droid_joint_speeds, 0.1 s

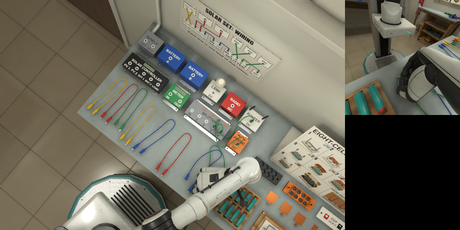R joints 16 48 73 -132 -126 83, 520 -162 -2, -28 -26 -92, -67 74 0, 0, tips 24 52 154, 27 78 156, 9 62 97, -14 57 86, -30 57 78. Torso joints 431. Base. Camera 496 43 1404, 12 11 -99, 71 -70 1

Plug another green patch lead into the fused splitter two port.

[0.06, -0.12, 0.18, -0.10, 0.10, -0.12, 1.00, -0.001, -0.009, 0.004, 0.000, 0.000, 0.000, 0.000, 0.000, -0.014, -0.004, 0.001, -0.013, -0.005, 0.004, -0.011, 0.000, 0.000, 0.000, 0.00]
